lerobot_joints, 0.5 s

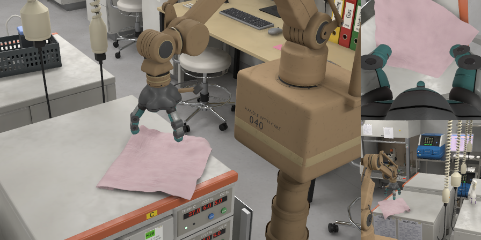R joints -8 41 120 2 92 -26, 645 97 1282, -3 3 -100, 83 56 -1, 118, tips 0 -70 120, 60 34 120, -60 35 120. Torso joints 398. Camera 1254 1091 1957, -48 -72 -49, -83 56 0
{"j1.pos": -8.3, "j2.pos": 40.8, "j3.pos": 120.3, "j4.pos": 1.9, "j5.pos": 91.7, "j6.pos": -25.5, "grip.pos": 89, "thumb_x.pos": 0.0, "thumb_y.pos": -69.7, "thumb_z.pos": 120.2, "index_x.pos": 59.7, "index_y.pos": 34.5, "index_z.pos": 120.2, "middle_x.pos": -60.2, "middle_y.pos": 34.7, "middle_z.pos": 120.4, "t1.pos": 398.0}

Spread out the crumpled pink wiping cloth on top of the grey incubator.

{"j1.pos": -14.0, "j2.pos": 36.3, "j3.pos": 125.7, "j4.pos": 4.8, "j5.pos": 93.1, "j6.pos": -40.2, "grip.pos": 90, "thumb_x.pos": 0.0, "thumb_y.pos": -70.2, "thumb_z.pos": 120.2, "index_x.pos": 60.5, "index_y.pos": 35.2, "index_z.pos": 119.9, "middle_x.pos": -61.0, "middle_y.pos": 35.5, "middle_z.pos": 120.1, "t1.pos": 398.0}
